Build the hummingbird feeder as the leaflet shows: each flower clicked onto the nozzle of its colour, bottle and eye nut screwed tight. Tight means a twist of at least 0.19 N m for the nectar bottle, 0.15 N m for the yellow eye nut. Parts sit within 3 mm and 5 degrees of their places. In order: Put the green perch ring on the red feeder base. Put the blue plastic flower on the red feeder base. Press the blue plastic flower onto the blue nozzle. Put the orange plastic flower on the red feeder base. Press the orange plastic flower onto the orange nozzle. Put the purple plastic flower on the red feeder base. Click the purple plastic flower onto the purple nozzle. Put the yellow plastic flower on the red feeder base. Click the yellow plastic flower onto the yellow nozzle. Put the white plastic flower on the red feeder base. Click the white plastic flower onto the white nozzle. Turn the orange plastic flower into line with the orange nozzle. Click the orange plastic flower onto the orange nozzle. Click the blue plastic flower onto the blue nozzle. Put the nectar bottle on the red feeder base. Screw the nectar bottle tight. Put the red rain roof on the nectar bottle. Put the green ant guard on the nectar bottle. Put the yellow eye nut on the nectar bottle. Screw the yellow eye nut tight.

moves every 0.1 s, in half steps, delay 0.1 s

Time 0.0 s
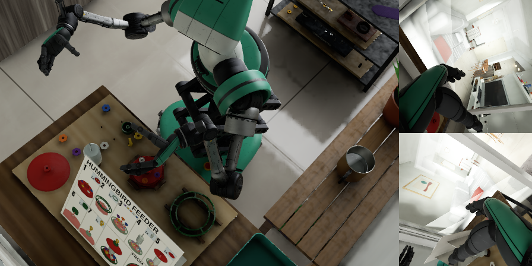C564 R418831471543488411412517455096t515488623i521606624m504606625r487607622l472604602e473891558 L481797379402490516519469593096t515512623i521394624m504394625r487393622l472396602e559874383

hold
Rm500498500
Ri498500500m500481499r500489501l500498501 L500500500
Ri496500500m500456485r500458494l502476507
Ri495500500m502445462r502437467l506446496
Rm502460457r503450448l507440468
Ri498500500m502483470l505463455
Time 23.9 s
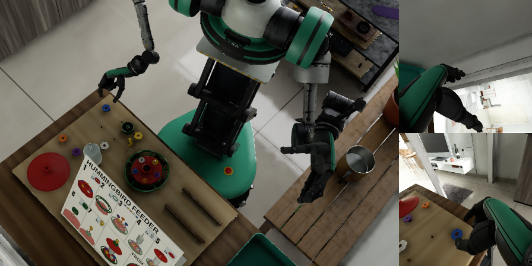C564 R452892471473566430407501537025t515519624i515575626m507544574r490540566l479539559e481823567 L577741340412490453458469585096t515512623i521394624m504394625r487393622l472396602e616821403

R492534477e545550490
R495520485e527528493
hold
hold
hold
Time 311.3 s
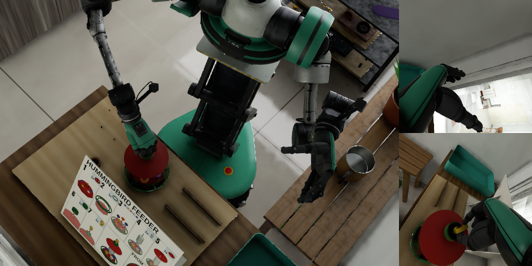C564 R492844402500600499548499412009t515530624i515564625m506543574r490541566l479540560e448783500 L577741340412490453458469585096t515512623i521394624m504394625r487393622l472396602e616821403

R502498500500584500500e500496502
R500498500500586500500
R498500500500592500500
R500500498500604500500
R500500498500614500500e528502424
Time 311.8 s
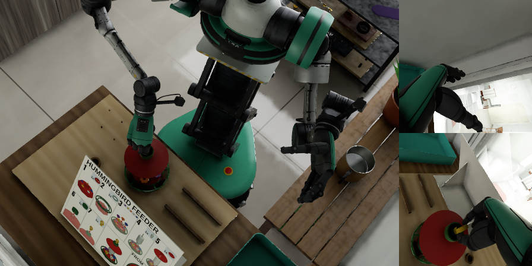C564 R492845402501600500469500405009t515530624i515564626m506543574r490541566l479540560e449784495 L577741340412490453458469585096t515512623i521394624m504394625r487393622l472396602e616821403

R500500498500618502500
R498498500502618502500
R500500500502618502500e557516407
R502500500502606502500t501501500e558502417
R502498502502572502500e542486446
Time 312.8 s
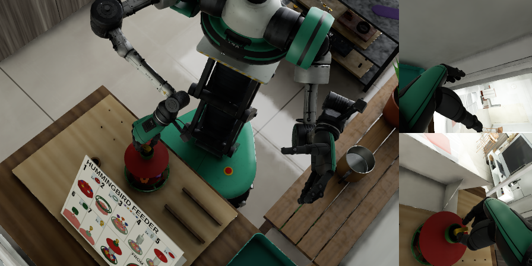C564 R492843402501600500422500437008t516530625i515564625m506543574r490541566l479540560e455781482 L577741340412490453458469585096t515512623i521394624m504394625r487393622l472396602e616821403

R500482502500376500500t499500500
R500486500500380500500t499499500e468492583
R500492500498394498500e480492562
R498496500498406498500
R498498500498412498500
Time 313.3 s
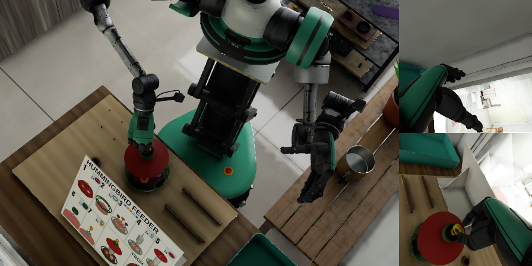C564 R492840402500600500503500400009t515530624i515564625m506543574r490541566l479540560e448779498 L577741340412490453458469585096t515512623i521394624m504394625r487393622l472396602e616821403

R500500500500414498500
R500498498500414498500
R500498498500408498500e509550471
R500500498500400498500e519568452
R500502500500392498500
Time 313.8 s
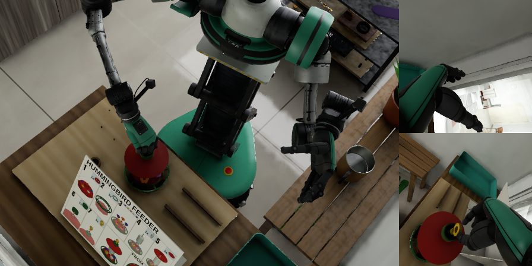C564 R492840402499600500580500440009t515530624i515564625m506543574r490541566l479540560e450789495 L577741340412490453458469585096t515512623i521394624m504394625r487393622l472396602e616821403

R502500500500384498500
R502502500502378500500
R504504500502376500500
R504508500502398500500e563492414
R502516500502450500500
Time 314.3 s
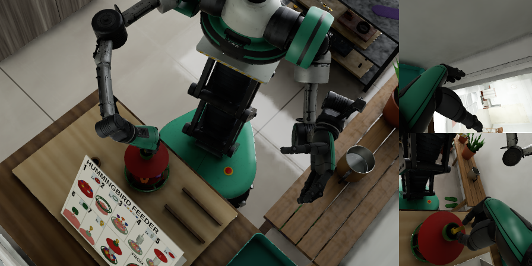C564 R492842402501600499593500538009t515530624i515564625m506543574r490541566l479540560e463792472 L577741340412490453458469585096t515512623i521394624m504394625r487393622l472396602e616820403

R498520502502512502500
R498516502502568502500
R496506502500602502500e441508585
R498500502498616500500
R498498502498616500500e446488601
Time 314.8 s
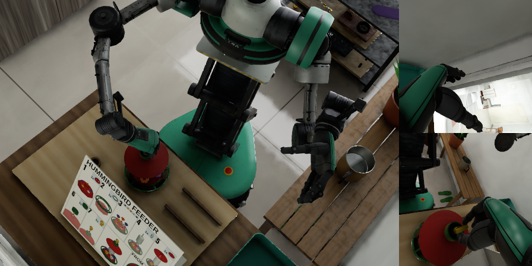C564 R492845402499600500598501482009t515530624i515564626m506543574r490541566l479540560e455794485 L577741340412490453458469586096t515512623i521394624m504394625r487393622l472396602e616820403

R500498500498612498500
R500498498498606498500
R502498500498596498500
R502498500498588500500
R500498500498586500500e495470514
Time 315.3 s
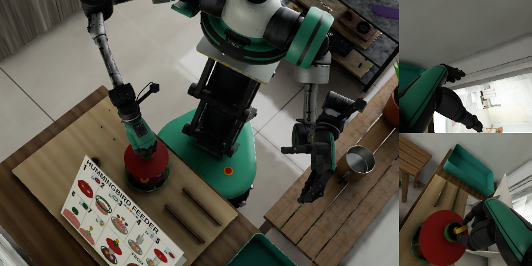C564 R492845402500600500546500411009t515529624i515564626m506543574r490541566l479540560e448789500 L577741340412490453458469585096t515512623i521394624m504394625r487393622l472396602e616821403

R500498500498586500500i500499500
R500498500500588500500
R502500500500598500500t501501500
R500500500500610500500i500499499
R500500500500616502500e530506421
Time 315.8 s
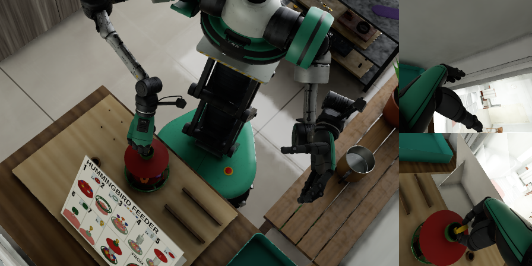C564 R492845402501600500463500407009t515529625i515564626m506543574r490541566l479540560e450788495 L577741340412490453458469585096t515512623i521394624m504394625r487393622l472396602e616821403

R500500498500618502500
R500498498502618502500
R502500500502618500500t501502499e562510406
R502500502502596502500e551486427
R502500502502562502500e535472453
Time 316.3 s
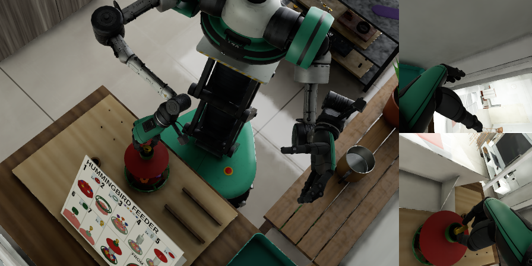C564 R492845402501600498402501481009t515529624i515563625m506543574r490541566l479540560e462789473 L577741340412490453458469585096t515512623i521394624m504394625r487393622l472396602e616820403

R500496502502500500500e505460490
R500494500504434500500i500500501e470460535
R500490502502392500500
R500484502500378500500
R500482502500374500500
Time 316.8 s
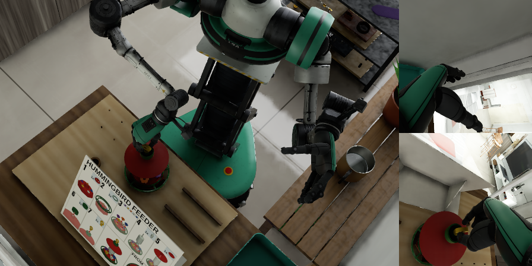C564 R492843402500600499426500432008t515531624i515564626m506543574r490541566l479540560e455781483 L577741340412490453458469586096t515512623i521394624m504394625r487393622l472396602e616820403

R500484502502374500500t500499501
R500488500500384498500
R500492498498400498500e483496555
R500496498498408498500
R498498500498412498500
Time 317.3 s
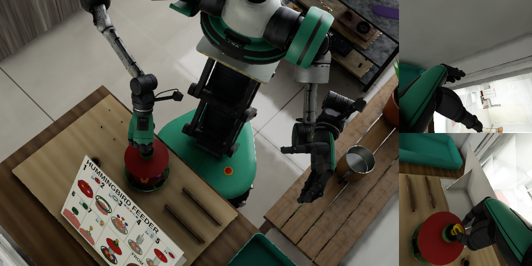C564 R492840402499600500516500401009t515530625i515563626m506543574r490541566l479540560e448780500 L577741340412490453458469585096t515512623i521394624m504394625r487393622l472396602e616820403

R498500500498414498500
R498498498500414498500
R500500500500412498500e509520467
R502500500500408498500
R502498498500402498500
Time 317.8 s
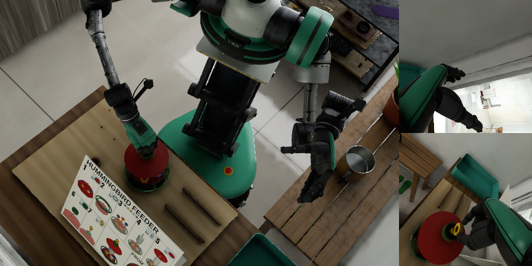C564 R492841402499600499582500442009t515530625i515563626m506543574r490541566l479540560e450785494 L577741340412490453458469585096t515512623i521394624m504394625r487393622l472396602e616821403

R502498498502390498500e541518412
R502500500502380500500
R502500500500376500500e567500396
R504500502502394500500
R502498500502440500500
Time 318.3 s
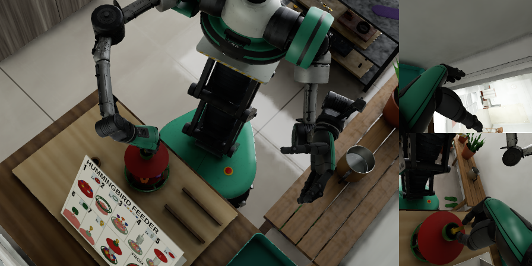C564 R492841402500600498595500531009t515530625i515563626m506543574r490541566l479540560e460788475 L577741340412490453458469585096t515512623i521394624m504394625r487393622l472396602e616821403

hold
hold
hold
hold
R502504500
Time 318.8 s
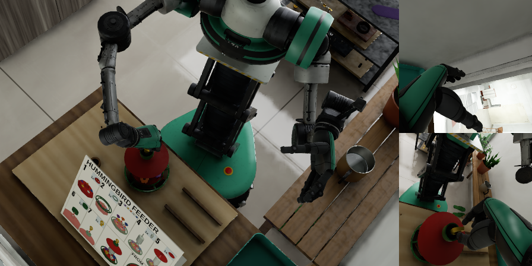C564 R492841402500600499589500546009t515530625i515563626m506543574r490541566l479540560e465787469 L577741340412490453458469585096t515512623i521394624m504394625r487393622l472396602e616821403

R502510500
R500516502502508500500
R498518502502522500500
R498514500500558502500e466504543
R500508500498594502500e442498579
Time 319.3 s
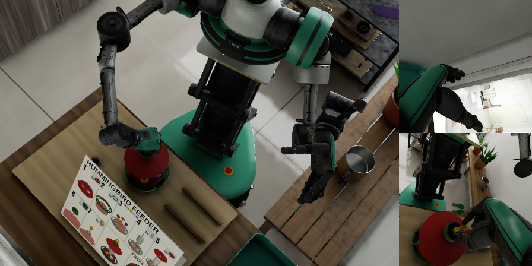C564 R492845402499600500596501528009t515530625i515563626m506543574r490541566l479540560e462789473 L577741340412490453458469585096t515512623i521394624m504394625r487393622l472396602e616821403

R498500502498614500500e436494596
R498500504498616498500i500500499
R500498500498610500500e457480588
R500498498498604500500
R500498498496596500500i499500500
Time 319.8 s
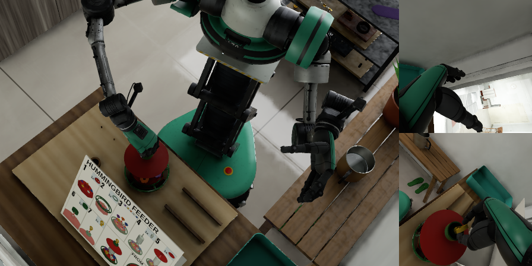C564 R492845402499600501582501442009t515529625i516564625m506543574r490541566l479540560e451787492 L577741341412490453458469586096t515512623i521394624m504394625r487393622l472396602e616821403

R500496500496586500500t500501499
R502498502498582498500t500501499
R502498500498582498500
R500498498498584500500i500499500
R500498498500586502500
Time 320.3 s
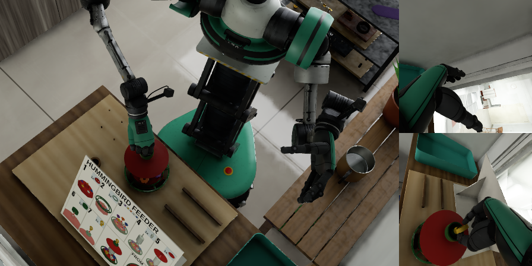C564 R492845402501600500518500402010t514529624i515565625m506543574r490541566l479540560e448781500 L577741340412490453458469585096t515512623i521394624m504394625r487393622l472396602e616821403

R500498498500596502500t501501500
R500500500500610502500
R500500500500616500500e537506415
R500498500500618502500
R500498500502618502500t501502500i499499499e556508405
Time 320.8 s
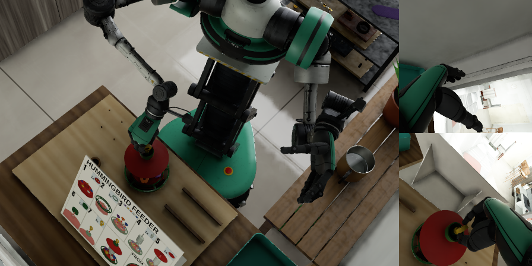C564 R492844402501600499424500435010t514529624i515564626m506543574r490541566l479540560e455782483 L577741340412490453458469585096t515512623i521394624m504394625r487393622l472396602e616820403

R500502500502616502500
R502500500502588502500t502502500e551506433
R502500502502546500500t502502500e532484461
R500496502502482500500t502502500e498462504
R498494502502422500500
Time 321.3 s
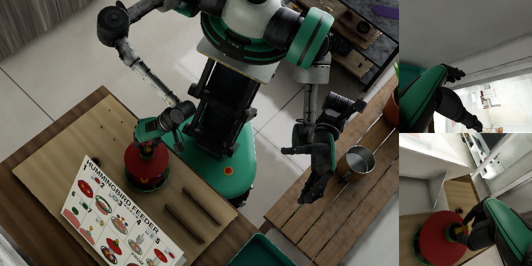C564 R492845402500600499402500483008t515530624i515563625m506543574r490541566l479540560e463780471 L577741340412490453458469585096t515512623i521394624m504394625r487393622l472396602e616820403

R498488502502392500500i499500501
R500482502502386500500i500500501
R500482502502384500500t499499500
R500486500500384498500
R500490500500392498500e470498575
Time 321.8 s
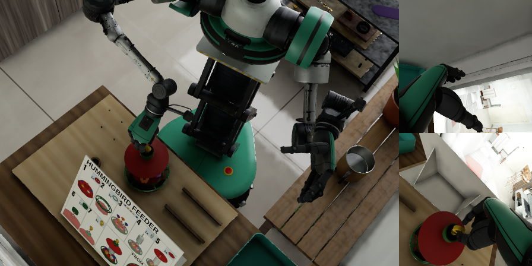C564 R492841402500600501462501407008t516530624i515563626m506543574r490541566l479540560e451778493 L577741340412490453458469586096t515512623i521394624m504394625r487393622l472396602e616821403

R500496500500400498500e483494551
R500498500500408498500
R498498500498414498500
R498500500498416498500
R498500498500416498500
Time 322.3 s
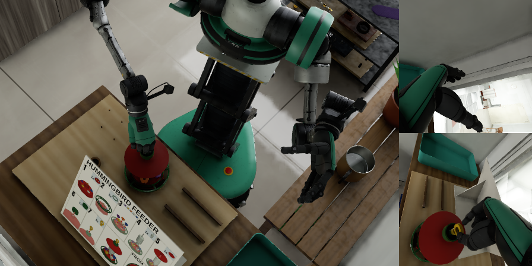C564 R492841402499600500543500410008t515530624i515563626m506543574r490541566l479540560e448778500 L577741340412490453458469585096t515512623i521394624m504394625r487393622l472396602e616821403

R500500498500414498500e509520467
R502498498500410496500
R502498498500400498500
R502502500502390498500
R502500500502384498500e549514406
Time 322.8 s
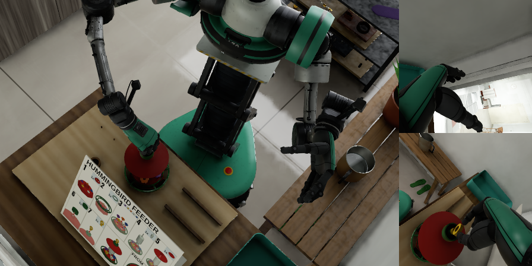C564 R492841402499600500597501474008t515530624i515563626m506543574r490541566l479540560e453785486 L577741340412490453458469585096t515512623i521394624m504394625r487393622l472396602e616820404

R502500500502384498500
R500498500500384500500
R502496502502392500500e573496417
R502498502502430502500
hold
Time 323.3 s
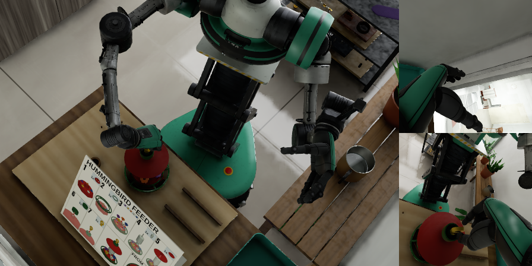C564 R492841402501600499579500561008t515530624i515563626m506543574r490541566l479540560e468786466 L577741340412490453458469585096t515512623i521394624m504394625r487393622l472396602e616820403

R498500502
hold
hold
hold
R500506500t500502499i500497499
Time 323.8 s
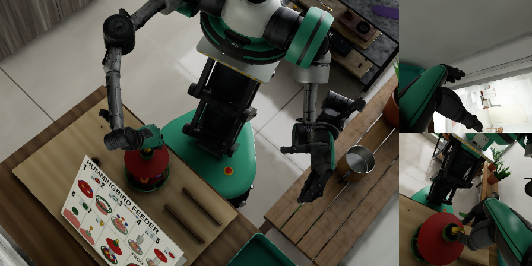C564 R492841402500600500578500562008t515530624i515563626m506543574r490541566l479540560e469786465 L577741340412490453458469585096t515512623i521394624m504394625r487393622l472396602e616821403

R500512500t500508498i501492498m500500499r500500499l500500499
R500518500500506500500t500502500i500498500m500501500r500499500l500499500
R500520500500520500500t500506499i501494499m500500499r500500499l500500499
R498516500500556500500t501510497i502489496m500500497r500500497l500500497
R498510500500590500500t500498501i500502501m500500501r499500500l500500501e441502567
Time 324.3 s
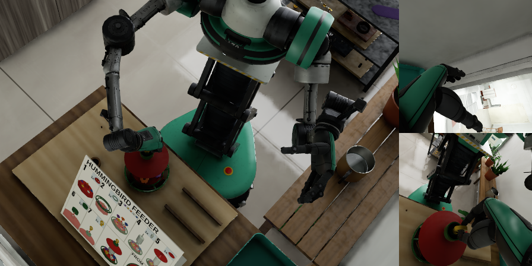C564 R492845402499600500588501547000t515537623i517556624m506544573r490540565l479539558e466788468 L577741340412490453458469585096t515512623i521394624m504394625r487393622l472396602e616821403

R498504502498608500500i499506501r500500501l500500501e429494589
R500498502498612500500t500494502i498508502m500500502r500500502
R500498502498612500500t500496501
R500496498498610500500i499503501e459476584
R502498498496602498500t501499500
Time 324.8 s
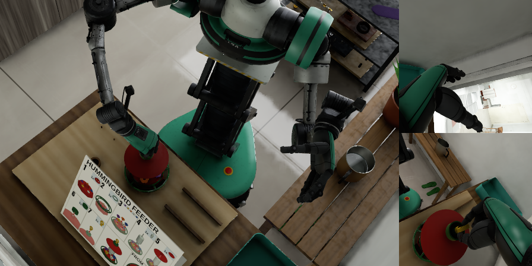C564 R492845402499600501588502452007t514531625i515563626m506544575r490540566l478539559e451785491 L577741340412490453458469585096t515512623i521394624m504394625r487393622l472396602e616821403

R502498500496594500500
R500500502498588500500t502501500
R500498500498582500500t502502500i500499500
R500498500498578498500i500499499
R500500500500580500500t501503499i500498499
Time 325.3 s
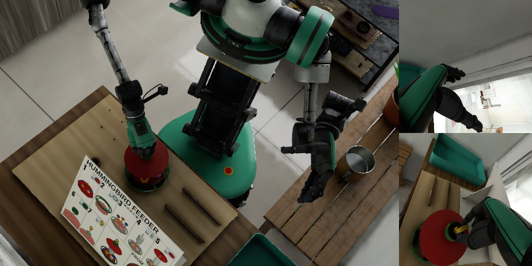C564 R492845402500600500529500404008t515530625i515563626m506544575r490540566l478539559e448778500 L577741340412490453458469585096t515512623i521394624m504394625r487393622l472396602e616820403

R500498498500584500500i500498499
R500498498498590502500t501503499
R500498498500600502500i500497499e520498444
R500498498500608502500t500503499
R500498498500612502500t500508498i501493498m500500498r500500499l501500499e539500415
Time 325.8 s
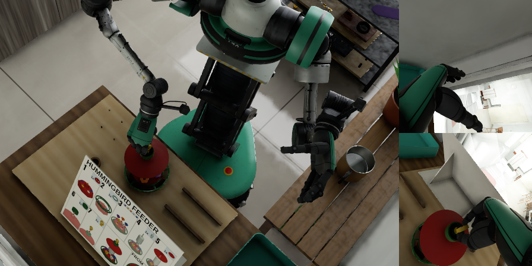C564 R492846402501600500447500415007t515531625i515562625m506544575r490540566l478539559e452778489 L577741340412490453458469585096t515512623i521394624m504394625r487393622l472396602e616820403

R500498500500612502500t501513497i502489497m500500497r500500497l501500497
R500498500502612502500t503517495i502485495m500500497e555514413
R500498500502612500500t504515495m500500497r500500497l501500497
R502500502502612500500t505512496i501491497m500500497r500500497e564496426
R502500504504612500500t506507498i500497499m500500497l500500498e571466429
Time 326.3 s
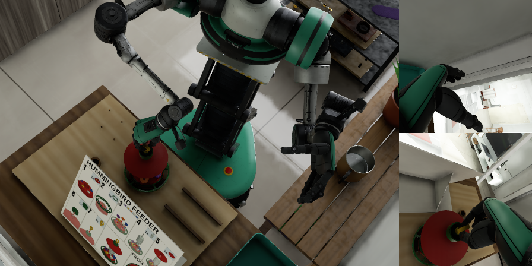C564 R492846402501600498400501499000t511536623i516556624m506544570r490540562l479539555e465780469 L577741340412490453458469585096t515512623i521394624m504394625r487393622l472396602e616820403

R502498502504614500500t507504499i500499500m500500497r500500497l500500498e575450437
R502498502502606500500t508503500i500501501m500500497l500501498e561478452
R502498500500576500500t508503500r500501499l500501499
R500500502502544500500t506502500m500499500l500501501
Rt507502500i499502500m500500502r499501502l500500502
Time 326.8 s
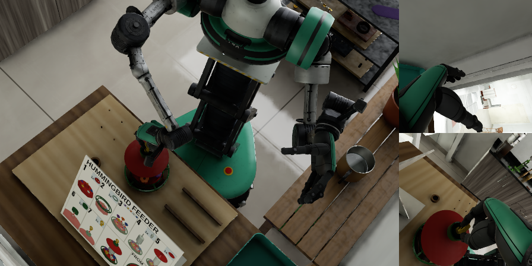C564 R492846402500600499426501567001t508534624i517557625m506544566r490540559l479540553e477775459 L577741340412490453458469585096t515512623i521394624m504394625r487393622l472396602e616821403

R500500502500506500500t507501500m500500503l500499502
Rm500500503r500500503l500499502
Ri498503501l500499502
R500498502500496498500t508500501i499504501m500500502r500500502
R500498502500480498500t508493502i498511502m500500502r500500502l501500502
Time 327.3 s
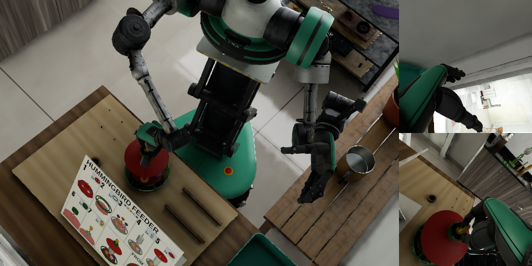C564 R492846402500600500428500569002t507533623i517557624m507544570r490541563l478539557e478776458 L577741340412490453458469585096t515512623i521394624m504394625r487393622l472396602e616821403

R500496500500462500500t508480502i498524502m500500503r500500502e489478509
R500480502500452500500t506474501i498530501r500500502l500500502e493456511
R495462508498450502500t501479499i499522499m500500502r500500502e484440524
R477454530487452505500l500500501e452440556
R456452554477452508500e424440593
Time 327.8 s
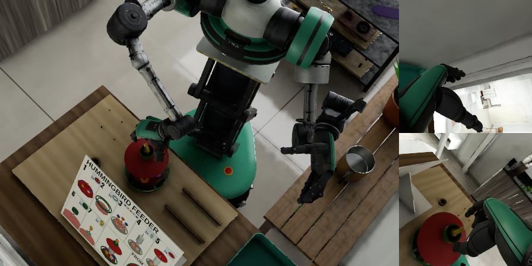C564 R490839404499600496406500535045t515506625i515589625m507544574r490541566l478539559e472765465 L577741340412490453458469585096t515512623i521394624m504394625r487393622l472396602e616820403

R440462578467452509500e400466633
R431468590461452506500
R435474588462456502500
R442476581466458501500
R447480571468462499500
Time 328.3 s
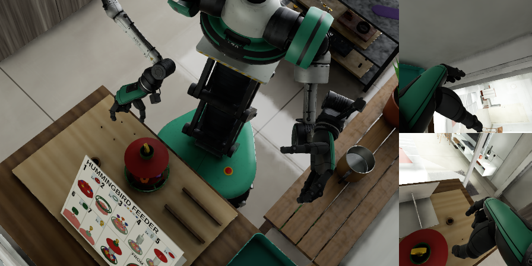C564 R474831424503593464400500493048t515504624i515590625m507544574r490541566l479539559e449764508 L577741340412490454458469586096t515512623i521394624m504394625r487393622l472396602e616821403

R450482563470466495500
R463486545480478496500
R482494522490490499500
hold
R500502496
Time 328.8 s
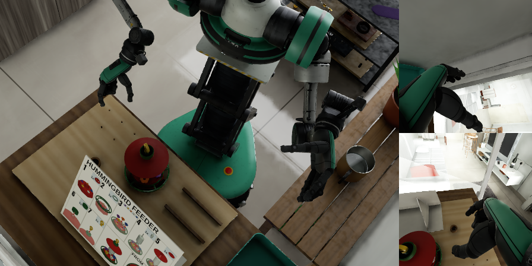C564 R467827433512586451403500475048t515504624i515590625m507544574r490541566l479539559e449778539 L577741341412490453458469586096t515512623i521394624m504394625r487393622l472396602e616821403

hold
hold
hold
hold
hold
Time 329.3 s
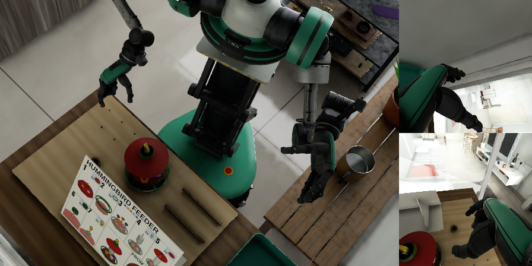C564 R467827433512586451403500476048t515504624i515590625m507544574r490541566l479539559e448778539 L577741340412490453458469585096t515512623i521394624m504394625r487393622l472396602e616821403

hold
hold
hold
hold
hold
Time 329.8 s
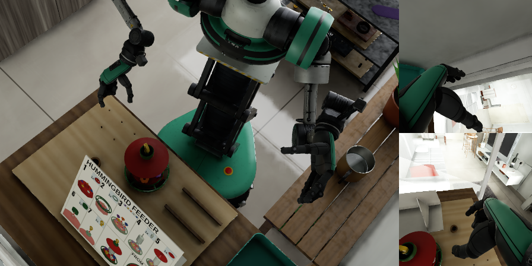C564 R467827433512586451403500476048t515504624i515590625m507544574r490541566l479539559e448778539 L577741340412490453458469585096t515512623i521394624m504394625r487393622l472396602e616821403

hold
hold
hold
hold
hold
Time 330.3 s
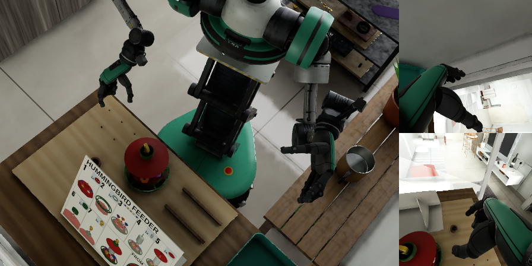C564 R467827433512586451403500476048t515504624i515590625m507544574r490541566l479539559e448778539 L577741340412490453458469585096t515512623i521394624m504394625r487393622l472396602e616821403

done
